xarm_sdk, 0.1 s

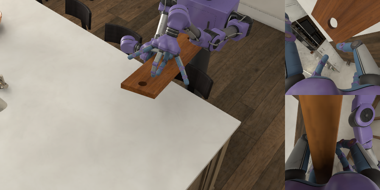R 538 39 389, -10 100 -1, 43 5 90, 31, tips 0 -35 178, 17 5 173, 5 15 172, -25 -14 176. L 826 130 578, 60 -1 -80, -79 -12 -60, 46, tips 0 31 177, 146 0 158, 0 -34 179, -146 0 158. Camera 1758 689 1664, -54 -37 -75, -56 83 0
right.set_servo_cartesian([537.6, 39.0, 388.9, 90.8, -25.9, -174.8])
right.set_gripper_position(135)
right.move_thumb(0.0, -35.3, 177.8)
right.move_index(17.4, 4.9, 173.0)
right.move_middle(5.3, 15.4, 171.5)
right.move_ring(-25.2, -13.7, 175.6)
left.set_servo_cartesian([826.3, 130.3, 577.9, -143.1, -4.5, -84.7])
left.set_gripper_position(199)
left.move_thumb(0.0, 31.1, 177.3)
left.move_index(145.9, 0.0, 157.7)
left.move_middle(0.0, -34.3, 178.8)
left.move_ring(-145.6, 0.0, 157.8)

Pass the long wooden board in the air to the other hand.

right.set_servo_cartesian([564.4, 7.1, 390.9, 91.5, -26.8, -178.2])
right.set_gripper_position(67)
right.move_thumb(1.0, -14.9, 168.1)
right.move_index(0.9, 0.1, 162.1)
right.move_middle(0.1, 1.0, 162.8)
right.move_ring(0.5, 0.0, 160.9)
left.set_servo_cartesian([825.6, 168.1, 589.6, -138.2, -4.9, -85.1])
left.set_gripper_position(215)
left.move_thumb(0.0, 33.9, 178.3)
left.move_index(145.2, 0.0, 157.7)
left.move_middle(0.0, -34.5, 178.8)
